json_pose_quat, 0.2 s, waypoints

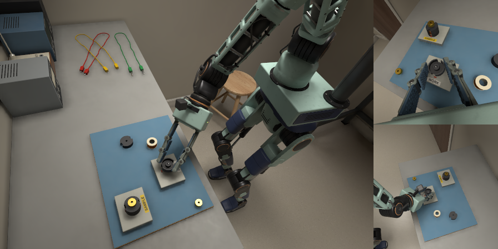R 533 201 76, 52 49 -70, 68 -73 0, 41. Camera 642 518 645, -26 -59 -76, -96 27 12
{"arm": {"position": [0.533, 0.201, 0.076], "rotation": [0.142, -0.857, -0.339, -0.361], "gripper": 0.041}}

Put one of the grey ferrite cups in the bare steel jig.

{"arm": {"position": [0.533, 0.201, 0.061], "gripper": 0.033}}
